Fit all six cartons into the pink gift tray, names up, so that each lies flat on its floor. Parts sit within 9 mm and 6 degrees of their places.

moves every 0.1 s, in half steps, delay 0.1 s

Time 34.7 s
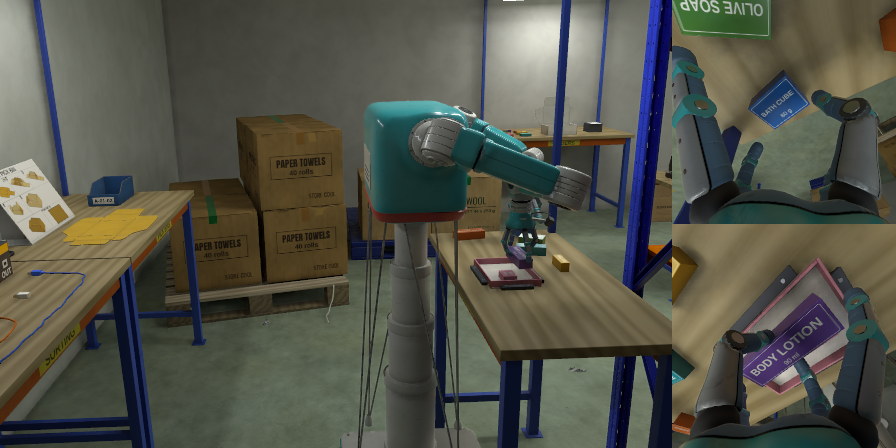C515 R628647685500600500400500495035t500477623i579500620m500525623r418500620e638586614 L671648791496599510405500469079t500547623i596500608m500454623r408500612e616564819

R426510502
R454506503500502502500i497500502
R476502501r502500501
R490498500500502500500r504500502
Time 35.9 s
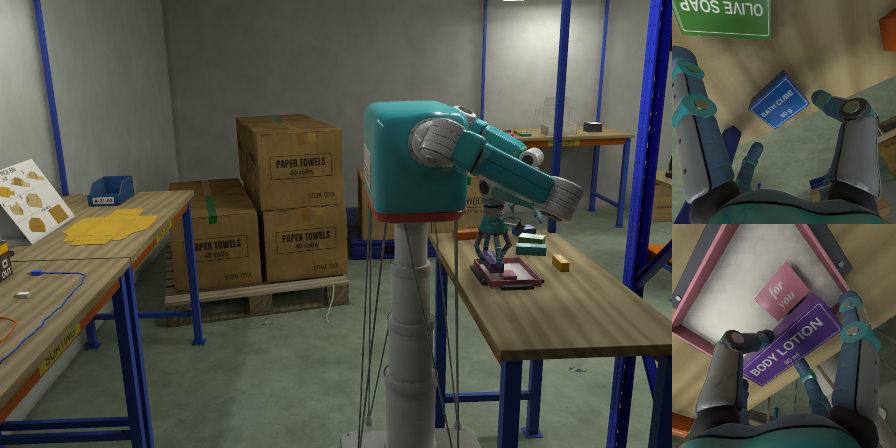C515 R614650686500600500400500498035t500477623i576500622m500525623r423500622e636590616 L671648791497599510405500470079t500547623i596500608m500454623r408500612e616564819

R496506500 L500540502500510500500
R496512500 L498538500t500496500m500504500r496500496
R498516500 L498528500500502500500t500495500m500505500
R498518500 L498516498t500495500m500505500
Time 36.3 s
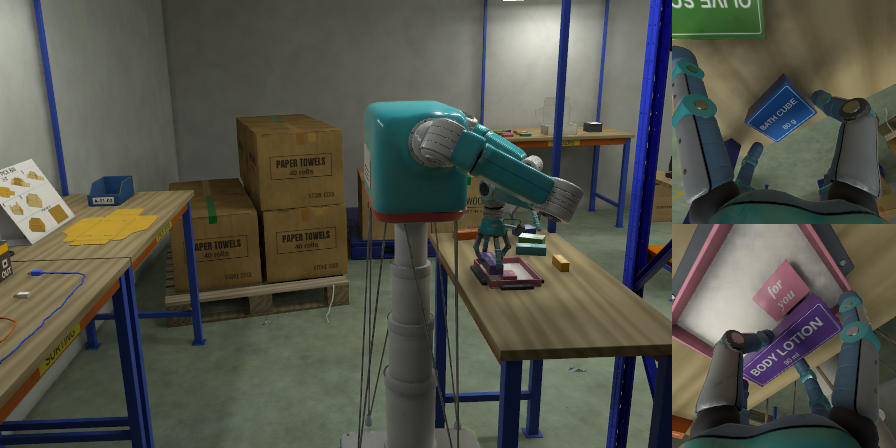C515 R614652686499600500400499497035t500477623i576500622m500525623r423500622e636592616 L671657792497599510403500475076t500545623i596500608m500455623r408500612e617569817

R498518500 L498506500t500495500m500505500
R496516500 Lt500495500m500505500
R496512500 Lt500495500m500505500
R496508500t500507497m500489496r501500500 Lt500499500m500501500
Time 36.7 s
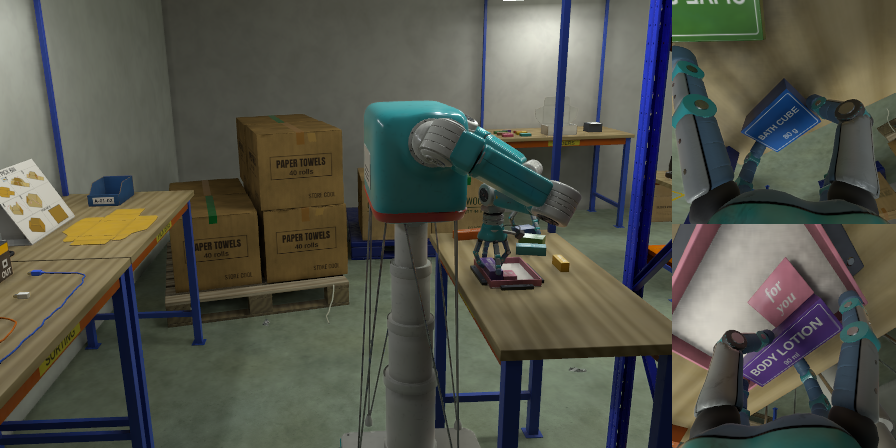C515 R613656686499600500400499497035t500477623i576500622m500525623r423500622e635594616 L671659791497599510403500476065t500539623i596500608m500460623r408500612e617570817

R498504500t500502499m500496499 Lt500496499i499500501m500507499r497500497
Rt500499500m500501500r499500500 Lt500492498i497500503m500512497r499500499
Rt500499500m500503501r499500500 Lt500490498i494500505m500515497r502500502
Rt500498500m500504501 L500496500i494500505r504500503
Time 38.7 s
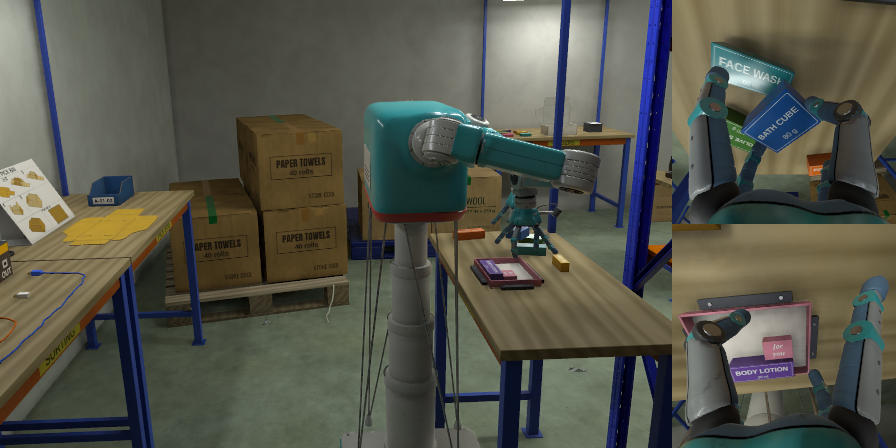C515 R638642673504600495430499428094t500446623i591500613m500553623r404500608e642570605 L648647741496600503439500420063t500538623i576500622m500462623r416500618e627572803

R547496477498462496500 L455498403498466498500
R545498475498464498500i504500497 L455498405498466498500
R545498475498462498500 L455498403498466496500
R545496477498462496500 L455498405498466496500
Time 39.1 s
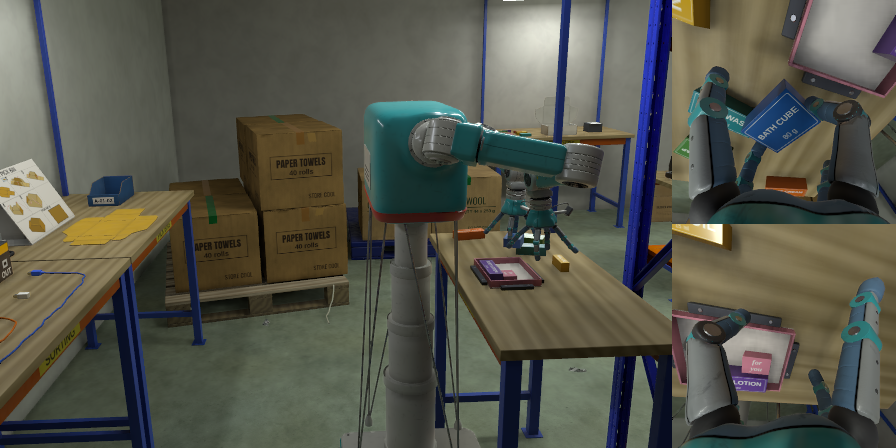C515 R649642668508600495453499412094t500446623i591500613m500554623r404500608e642566601 L638647720497600501461500408063t500538623i576500622m500462623r416500618e632579788

R543496477500462496500i503500497 L455502407498466498500
R543498477500462496500i503500497 L457504407500466498500
R537498479498462496500i503500497 L461504417500466496500
R529496483498464496500 L468504435498468496500
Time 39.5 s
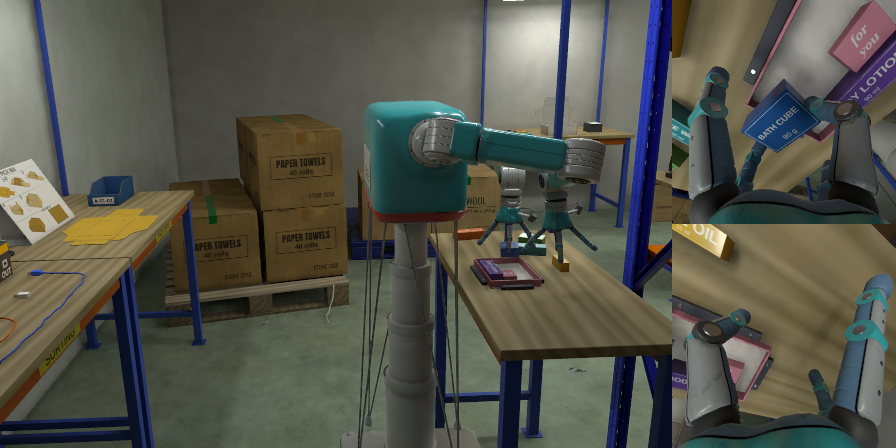C515 R659642663512599497480500402094t500446623i593500611m500554623r404500608e641563597 L629648699499600500486500401063t500538623i576500622m500462623r416500618e634586769

R518496491500474498500 L479502461498476498500
R510496496500482498500 L489498480500484498500
hold
L498498498500498500500
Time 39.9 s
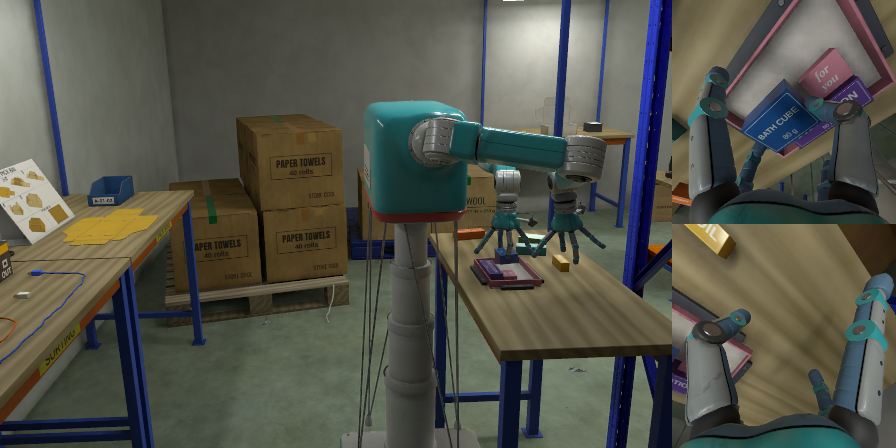C515 R662642662514599500498500400094t500446623i593500611m500554623r404500608e641562596 L626648692500600500502500400063t500538623i576500622m500462623r416500618e633589764

R498498500500500500500
hold
hold
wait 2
L496500500498500506500
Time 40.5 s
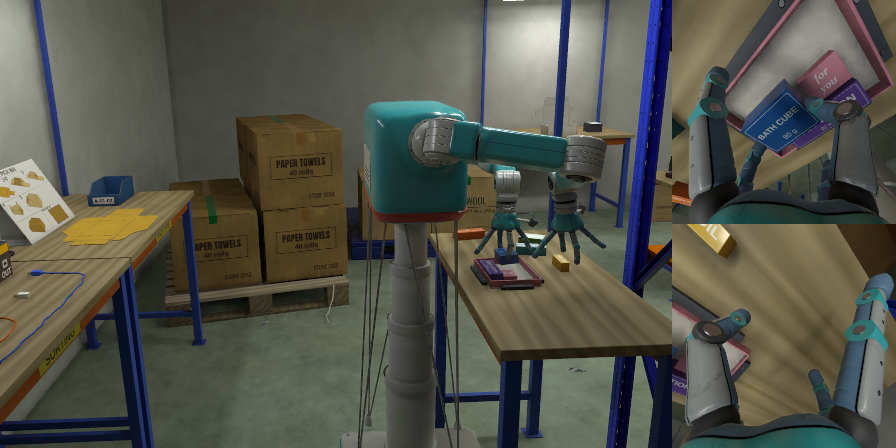C515 R662642662514599500498500400094t500446623i593500611m500554623r404500608e640562596 L626648692500600500502500400063t500538623i576500622m500462623r416500618e633589764

L494504500496500510500
L494510502498500508500
L496516502
L498520500
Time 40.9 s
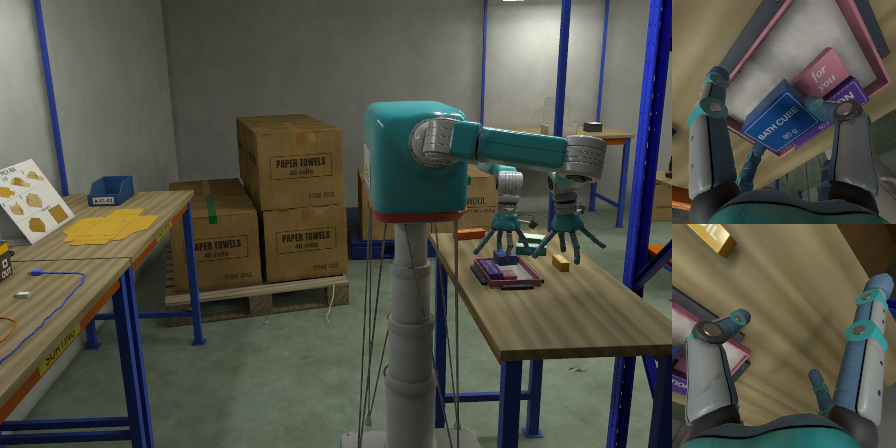C515 R662642662514599500498500400094t500446623i593500611m500554623r404500608e640562596 L625650692495600498502498400063t500538623i576500622m500462623r416500618e632591765

L498522498
L496518498
L494514498
L494510500
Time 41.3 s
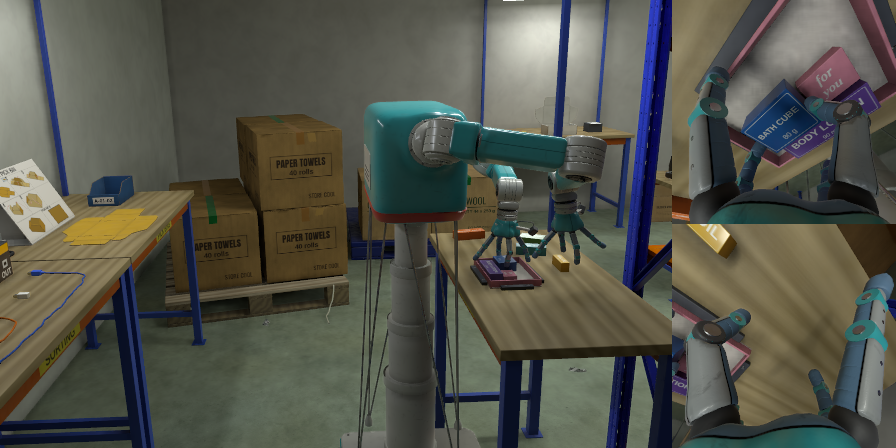C515 R662642662514599500498500400094t500446623i593500611m500554623r404500608e640562596 L624655691495600498502499400063t500538623i576500622m500462623r416500618e631593764

L496508500t500492498m500511498
L498504500t500497500m500504500
Lt500501500m500499500
L498500500t500502500m500498500
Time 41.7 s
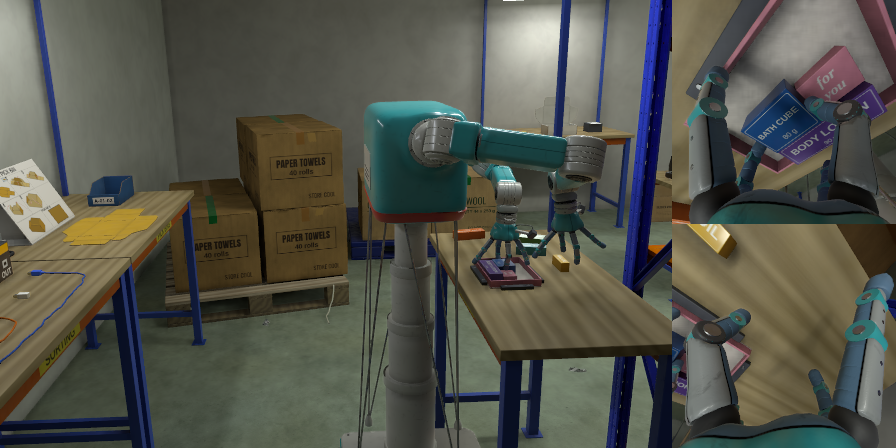C515 R662642662514599500498500400094t500446623i593500611m500554623r404500608e640562596 L624657691495600498502498400064t500538623i576500622m500461623r416500618e630594764

L498498500t500504500m500497500
L498492500t500505500m500497500
L500480500t500505500i505500498m500497500r496500497
R498496500 L502462502500496500500t500511500i513500493m500489500r495500496
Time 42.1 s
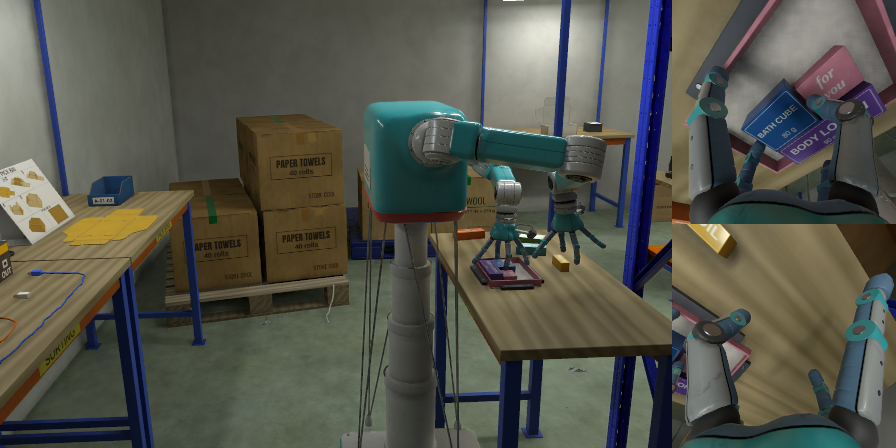C515 R662642662514599500498500400094t500446623i593500611m500554623r404500608e640562596 L624656691495600498502498400072t500542623i576500622m500457623r416500618e631593764

L504452508500488498500t500518500i512500493m500482500r491500493
L509458518500478496500i508500494m500485500r491500493
L519468527502470496500i505500496r493500494
L529482537502466496500i504500497r496500497
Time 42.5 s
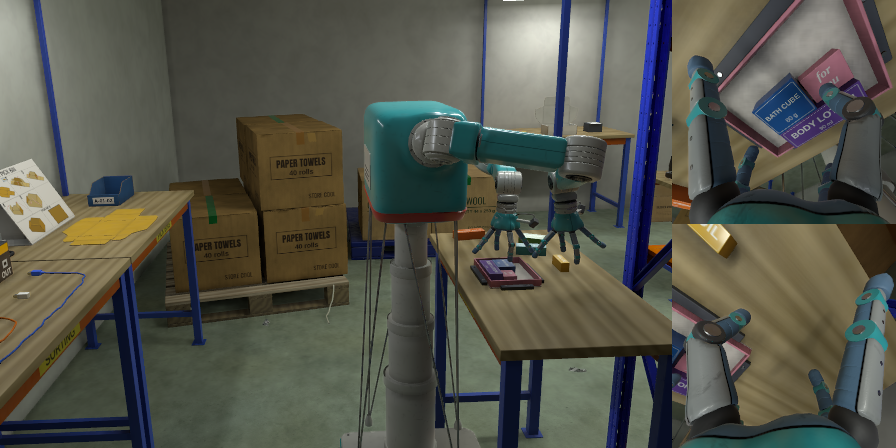C515 R662642662514599500498500400094t500446623i593500611m500554623r404500608e640562596 L626648694497600498514498401105t500559623i588500615m500441624r409500613e632590768

L535492545502464494500i505500496r497500497
L536498549502464494500i504500497
L536498549502466496500i503500497r497500497
L536498549502466496500i503500497r498500498
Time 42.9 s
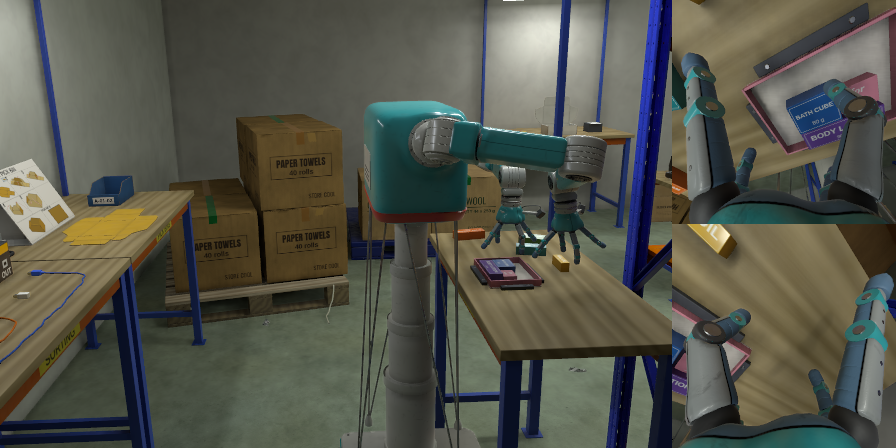C515 R662642662514599500498500400094t500446623i593500611m500554623r404500608e640562596 L634646704501600499539499408108t500561623i591500613m500440624r409500613e631589778

L537498547502466494500i503500497
L537496547504466494500i503500498
L536498549504464496500
L537498547504466496500i503500497r496500497
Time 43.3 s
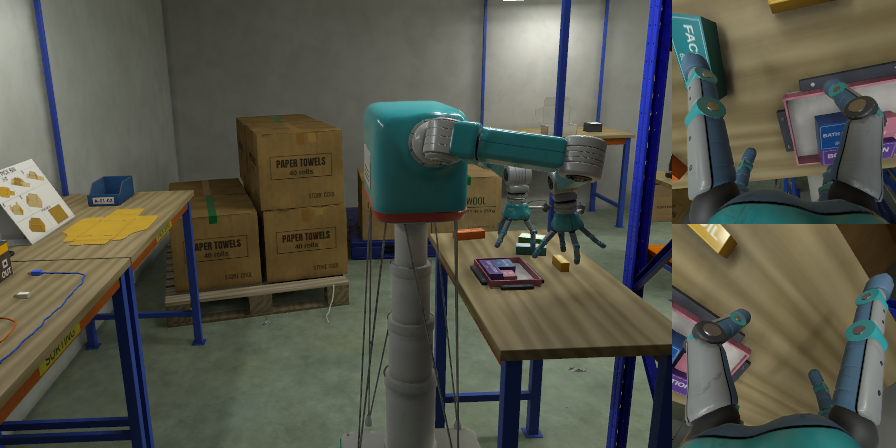C515 R662642662514599500498500400094t500446623i593500611m500554623r404500608e640562596 L642646714504600502562499421108t500561623i592500613m500440624r410500614e630588786

L537498547504466496500i504500496
L537498547504466496500
L537498547504466496500r497500497
L536500549504464496500r497500497
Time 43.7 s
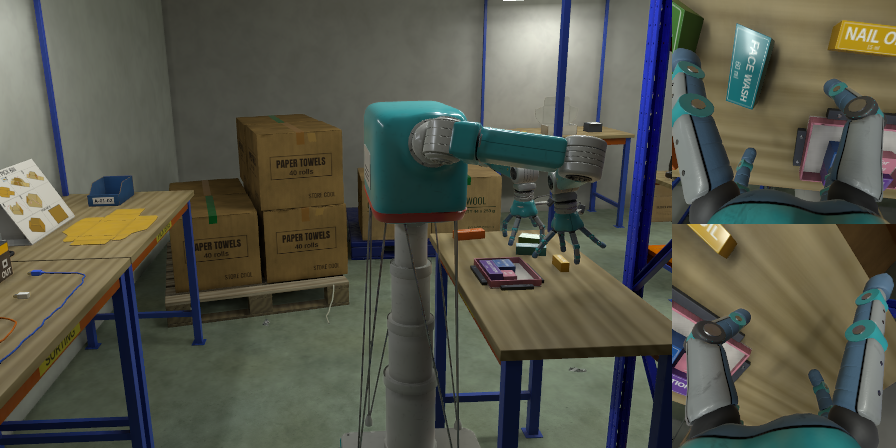C515 R662642662514599500498500400094t500446623i593500611m500554623r404500608e640562596 L651647725505600506580500440108t500561623i595500609m500440624r407500611e628587791

L537502547504464498500r497500497
L531502539504466498500
L523504531506468498500
L515502520504476498500
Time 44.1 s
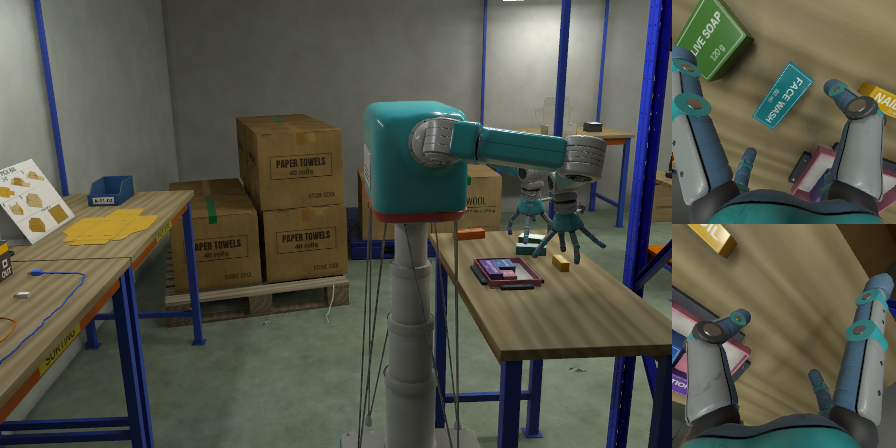C515 R662642662514599500498500400094t500446623i593500611m500554623r404500608e640562596 L658648734504599511593500463108t500561623i596500608m500440624r407500611e627586794

L508498510502484498500
L502498502502492498500
L498498500
hold
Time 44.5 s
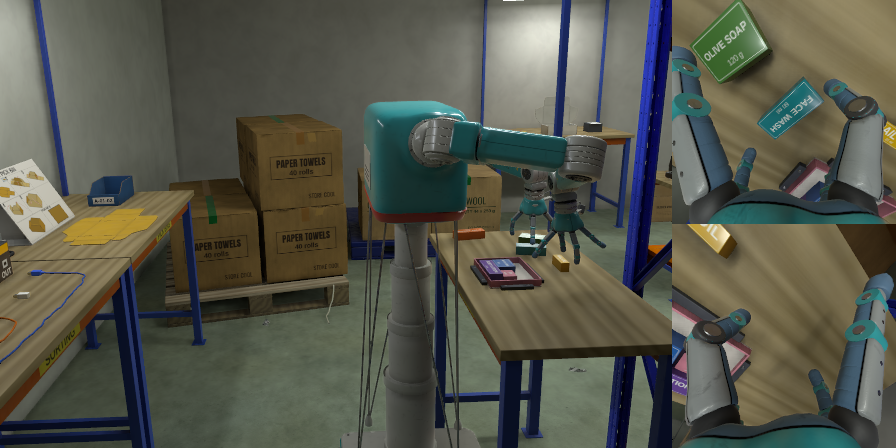C515 R662642662514599500498500400094t500446623i593500611m500554623r404500608e640562596 L660648736504599513596500473108t500561623i596500608m500440624r407500611e627587794

hold
hold
L498514498
L498530496
L496538498
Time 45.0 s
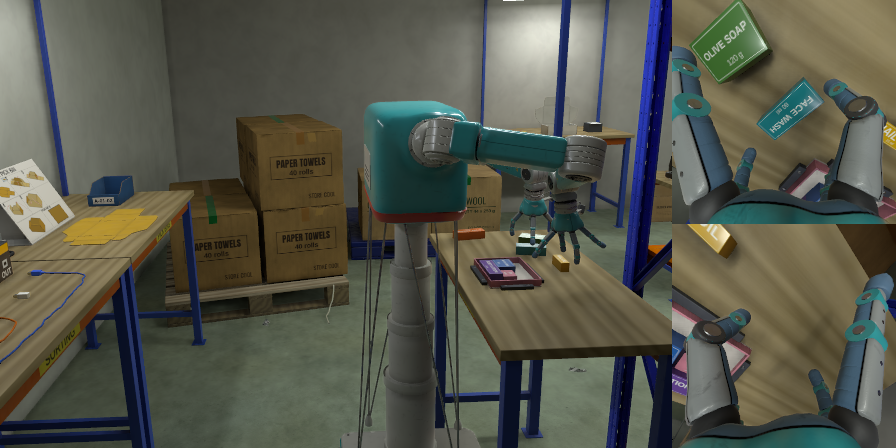C515 R662642662514599500498500400094t500446623i593500611m500554623r404500608e640562596 L660651736504599513596500473108t500561623i596500608m500440624r407500611e626588793

L496536500t500496500m500503500
L498528500t500495500m500504500
L498514500
L498506500t500497500m500504500
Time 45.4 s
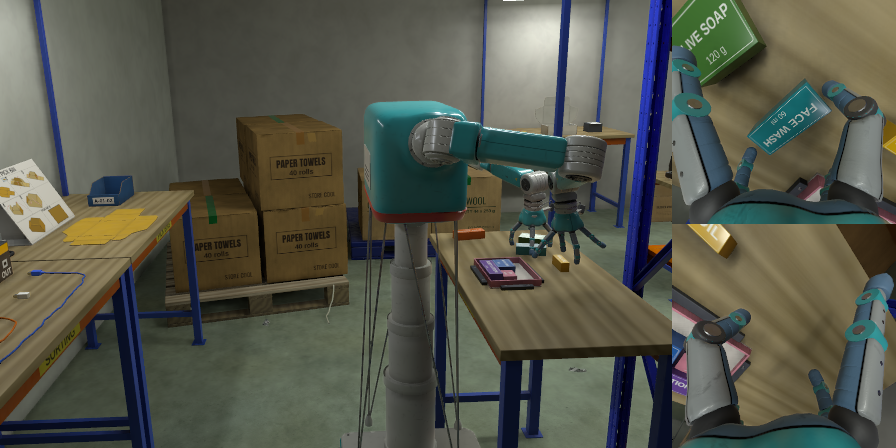C515 R662642662514599500498500400094t500446623i593500611m500554623r404500608e640562596 L660658736504599513596500473101t500557623i596500608m500443624r407500611e625591792

L498500500m500504500
Lt500498500m500504500
Lt500498500m500504500
Lt500497500m500504500
Lt500499500m500499500
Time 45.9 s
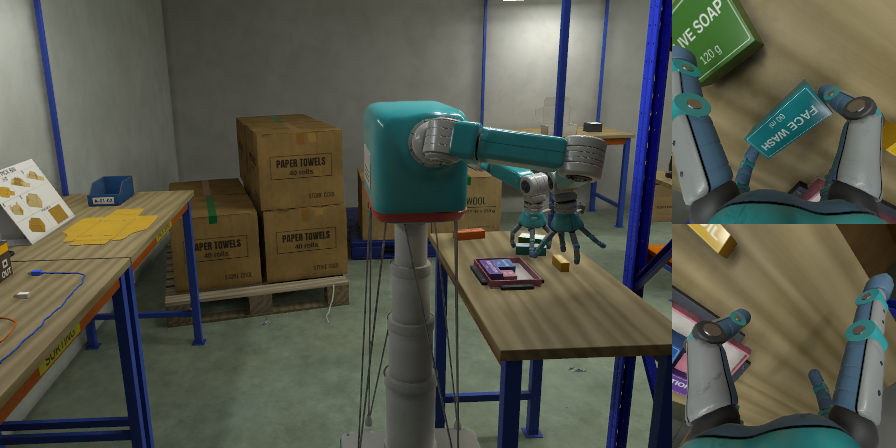C515 R662642662514599500498500400094t500446623i593500611m500554623r404500608e640562596 L660658736504599513596500473093t500554623i596500608m500447623r407500611e625591792

Lt500498500i499500501m500505500r497500498
L498496500t500494500i497500502m500511500r499500500
L498488500t500490500i495500504m500516499r503500503
L498476500i495500504m500514499r506500505
L498460500500506500500t500488500i495500504m500515499r507500505
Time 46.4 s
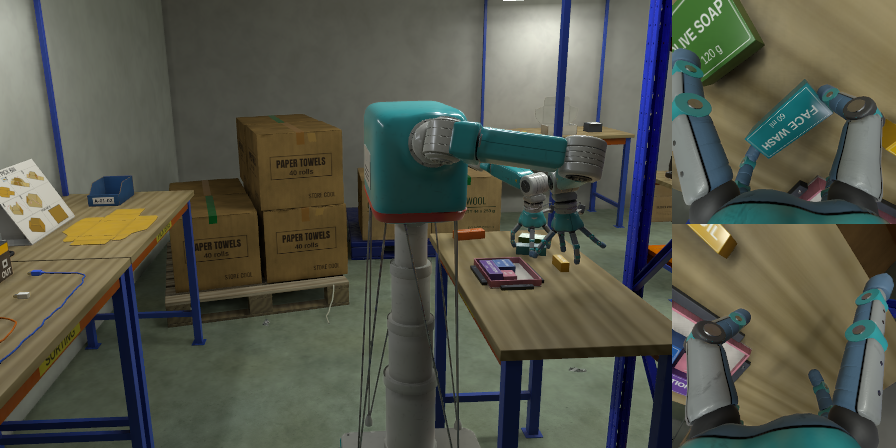C515 R662642662514599500498500400094t500446623i593500611m500554623r404500608e640562596 L660657736504599513596500473090t500553623i593500611m500450623r407500612e625590793

L496448498500514500500i495500504r506500504
L492450494500524500500i494500504r504500503
L486462492500532500500i494500504m500515499r506500504
L482478487500538500500i494500503r505500503
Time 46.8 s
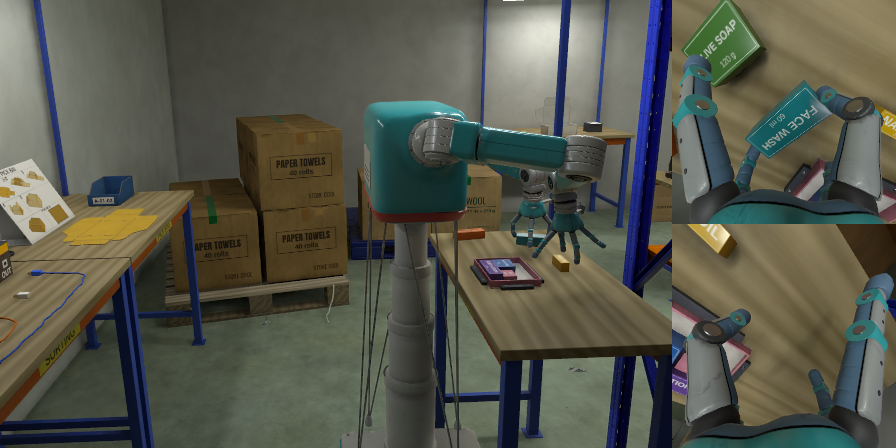C515 R662642662514599500498500400094t500446623i593500611m500554623r404500608e640562596 L659648735506599513592500460089t500552623i587500616m500450623r414500617e627585795

L480492487500538502500i494500503r502500501
L478498485500538502500i495500503r501500500
L478498485500538500500r502500501
L478496485500538500500i497500502r503500502
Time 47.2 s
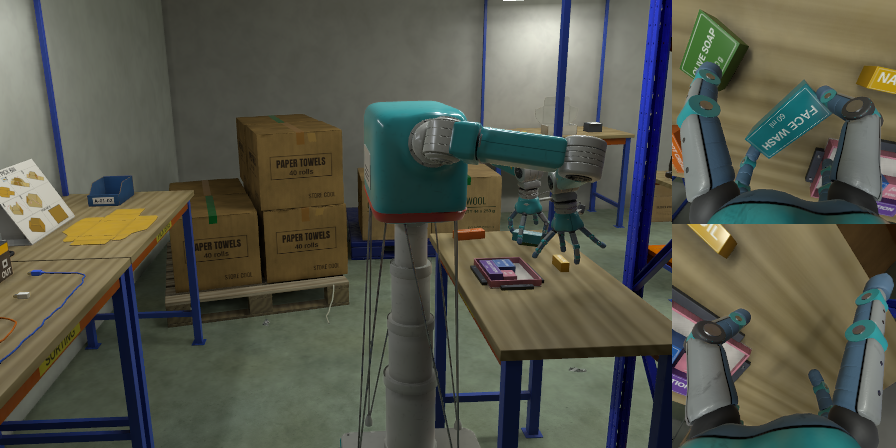C515 R662642662514599500498500400094t500446623i593500611m500554623r404500608e640562596 L655646732509599511577500436089t500552623i580500619m500450623r418500619e628584795

L478496485500538500500i496500502r504500502
L478498485500538500500i496500502r502500501
L478498485500538500500
L478498485500538500500r501500500
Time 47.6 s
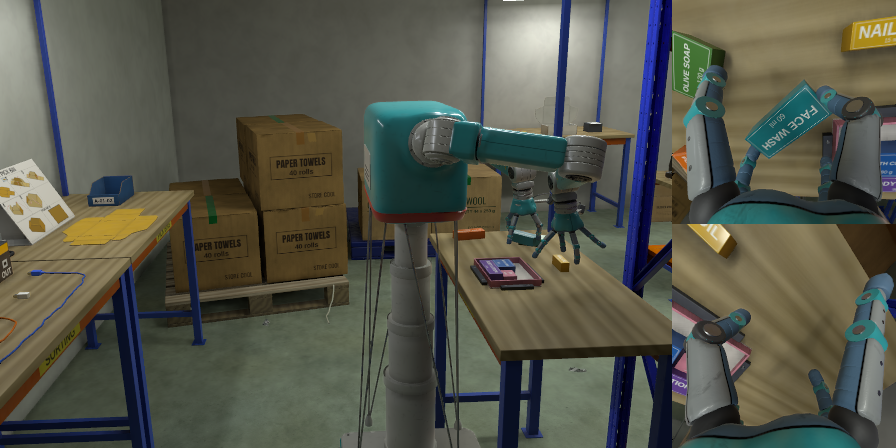C515 R662642662514599500498500400094t500446623i593500611m500554623r404500608e640562596 L651646729512599508555500417089t500552623i576500621m500450623r422500621e628583795

L478496485500538500500
L478496485500538500500
L478496485500538500500r502500501
L478498485500538500500
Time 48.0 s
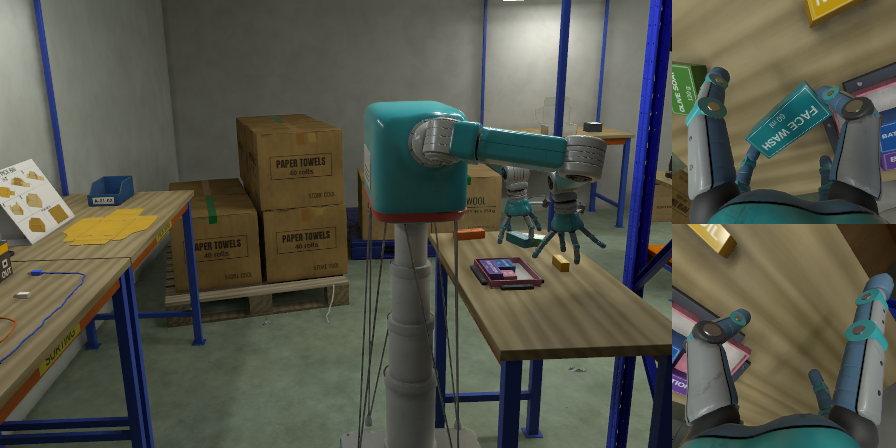C515 R662642662514599500498500400094t500446623i593500611m500554623r404500608e640562596 L647646726514599504529500404089t500552623i575500622m500450623r423500621e629581794

L478498485500538500500
L480496485500538500500
L480496485500538500500
L478498485500538500500
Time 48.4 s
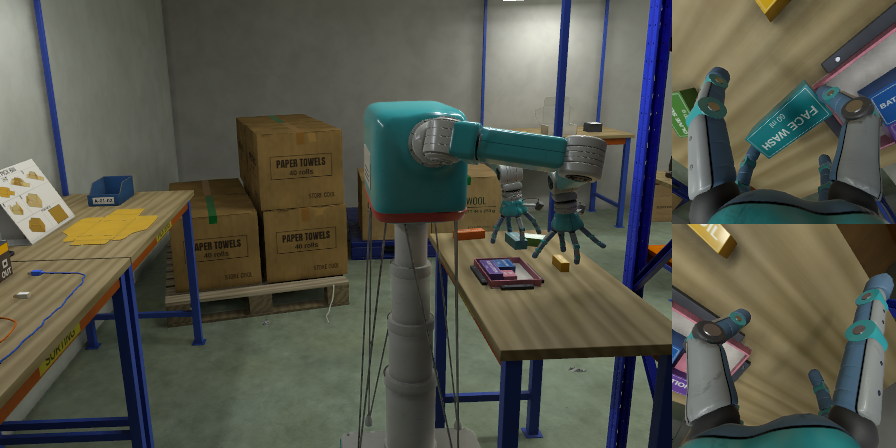C515 R662642662514599500498500400094t500446623i593500611m500554623r404500608e640562596 L642646722514599500501500400089t500552623i575500622m500450623r425500622e630580794

L478498485500538502500
L478498485500538502500
L480496485500538500500
L480496485500536500500
